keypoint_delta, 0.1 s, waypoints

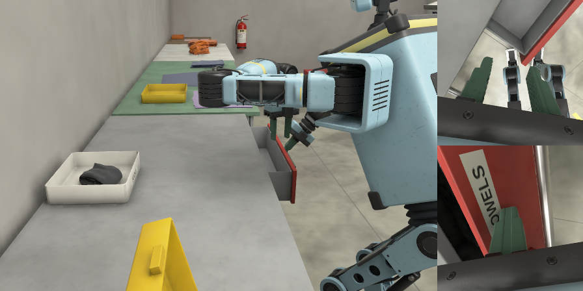R 272 595 1587, -63 77 -1, 77 63 3, 0. L 208 438 1316, 0 100 1, 91 0 42, 44. Base. Camera 1330, 0 34 94, 100 1 0

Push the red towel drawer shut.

R437498500506505500506503500 L499501499500500501500500501 B500500500
